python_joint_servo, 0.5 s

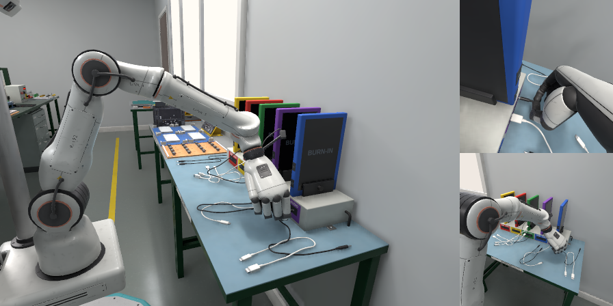R joints 11 15 102 -57 67 102, 625 -218 31, 29 4 -96, -26 -96 -12, 0, tips 25 58 155, 26 74 157, 9 62 96, -14 57 86, -30 58 78. Torso joints 272. Base. Camera 150 -748 452, 47 83 -30, 88 -48 2
arm.servo_j([0.184, 0.264, 1.781, -0.990, 1.176, 1.779])
arm.gripper.move(0.000)
arm.move_thumb(0.025, 0.058, 0.155)
arm.move_index(0.026, 0.074, 0.157)
arm.move_middle(0.009, 0.062, 0.096)
arm.move_ring(-0.014, 0.057, 0.086)
arm.move_little(-0.030, 0.058, 0.078)
torso.move(0.272)
base.move(0.000, 0.000, 0.000)

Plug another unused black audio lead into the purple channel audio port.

arm.servo_j([0.178, 0.290, 1.738, -0.990, 1.193, 1.767])
arm.move_thumb(0.029, 0.084, 0.138)
arm.move_index(0.032, 0.050, 0.139)
arm.move_middle(0.009, 0.063, 0.089)
arm.move_ring(-0.014, 0.060, 0.080)
arm.move_little(-0.030, 0.059, 0.073)
